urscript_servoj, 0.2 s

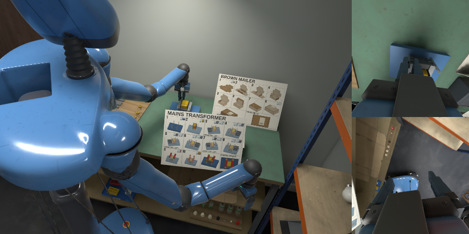R joints 3 27 81 0 -108 -3, 590 -242 906, 0 0 -100, 0 -100 0, 94. L joints 30 48 51 0 -99 25, 613 519 943, 0 0 -100, 82 -58 0, 15. Torso joints 708. Base. Camera 34 -693 1936, 31 69 -65, 92 -38 4
servoj([0.0508, 0.4708, 1.4168, -0.0004, -1.8881, -0.0510]) # right
rq_move(0) # right
servoj([0.5184, 0.8359, 0.8821, 0.0029, -1.7196, 0.4383]) # left
rq_move(214) # left
set_torso([0.708])
set_base([0.000, 0.000, 0.0000])

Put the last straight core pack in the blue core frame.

servoj([0.5186, 0.8307, 0.8902, 0.0031, -1.7167, 0.4391]) # left
rq_move(173) # left
set_base([0.000, 0.000, -0.0002])
